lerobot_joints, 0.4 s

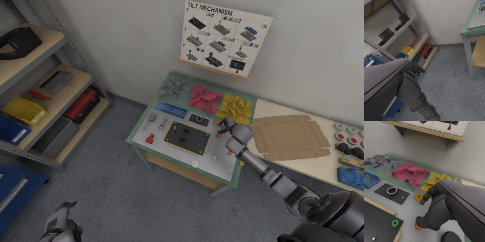R joints -14 26 92 0 -44 78, 427 -469 844, 30 26 -92, 56 -83 -5, 18, tips 15 22 125, 22 67 126, 5 43 75, -11 40 66, -27 37 59. L joints -5 14 106 11 -63 4, 456 339 889, 0 0 -100, -100 0 0, 96, tips 15 12 123, 26 -105 124, 5 -106 125, -16 -106 122, -40 -102 103. Torso joints 571. Base. Head -36 60. Camera 214 -39 1668, 41 -29 -87, -58 -81 0
{"right_j1.pos": -13.8, "right_j2.pos": 26.3, "right_j3.pos": 92.0, "right_j4.pos": 0.4, "right_j5.pos": -44.3, "right_j6.pos": 78.1, "right_grip.pos": 19, "right_thumb_x.pos": 15.0, "right_thumb_y.pos": 22.2, "right_thumb_z.pos": 124.6, "right_index_x.pos": 22.2, "right_index_y.pos": 67.0, "right_index_z.pos": 125.8, "right_middle_x.pos": 5.0, "right_middle_y.pos": 43.5, "right_middle_z.pos": 74.6, "right_ring_x.pos": -11.3, "right_ring_y.pos": 40.1, "right_ring_z.pos": 65.9, "right_little_x.pos": -27.0, "right_little_y.pos": 37.4, "right_little_z.pos": 59.2, "left_j1.pos": -5.4, "left_j2.pos": 13.7, "left_j3.pos": 105.6, "left_j4.pos": 11.5, "left_j5.pos": -62.8, "left_j6.pos": 4.1, "left_grip.pos": 100, "left_thumb_x.pos": 15.0, "left_thumb_y.pos": 12.0, "left_thumb_z.pos": 123.1, "left_index_x.pos": 25.9, "left_index_y.pos": -105.4, "left_index_z.pos": 124.4, "left_middle_x.pos": 5.0, "left_middle_y.pos": -106.2, "left_middle_z.pos": 125.3, "left_ring_x.pos": -16.1, "left_ring_y.pos": -106.3, "left_ring_z.pos": 121.7, "left_little_x.pos": -39.7, "left_little_y.pos": -102.0, "left_little_z.pos": 103.2, "t1.pos": 571.2, "forward.pos": 0.0, "left.pos": 0.0, "turn_left.pos": 0.0, "pan.pos": -35.5, "tilt.pos": 60.1}

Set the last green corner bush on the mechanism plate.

{"right_j1.pos": -27.9, "right_j2.pos": 34.7, "right_j3.pos": 91.7, "right_j4.pos": -10.8, "right_j5.pos": -36.6, "right_j6.pos": 117.8, "right_grip.pos": 14, "right_thumb_x.pos": 15.6, "right_thumb_y.pos": 26.5, "right_thumb_z.pos": 124.0, "right_index_x.pos": 22.2, "right_index_y.pos": 66.0, "right_index_z.pos": 125.8, "right_middle_x.pos": 5.0, "right_middle_y.pos": 43.5, "right_middle_z.pos": 73.6, "right_ring_x.pos": -11.3, "right_ring_y.pos": 40.1, "right_ring_z.pos": 66.9, "right_little_x.pos": -27.0, "right_little_y.pos": 37.4, "right_little_z.pos": 60.2, "left_j1.pos": -5.4, "left_j2.pos": 13.6, "left_j3.pos": 105.6, "left_j4.pos": 11.3, "left_j5.pos": -62.8, "left_j6.pos": 4.1, "left_grip.pos": 100, "left_thumb_x.pos": 15.0, "left_thumb_y.pos": 12.0, "left_thumb_z.pos": 123.1, "left_index_x.pos": 25.9, "left_index_y.pos": -105.4, "left_index_z.pos": 124.4, "left_middle_x.pos": 5.0, "left_middle_y.pos": -106.2, "left_middle_z.pos": 125.3, "left_ring_x.pos": -16.1, "left_ring_y.pos": -106.3, "left_ring_z.pos": 121.7, "left_little_x.pos": -39.7, "left_little_y.pos": -102.0, "left_little_z.pos": 103.2, "t1.pos": 571.2, "forward.pos": 0.0, "left.pos": -0.1, "turn_left.pos": 0.0, "pan.pos": -35.4, "tilt.pos": 60.1}
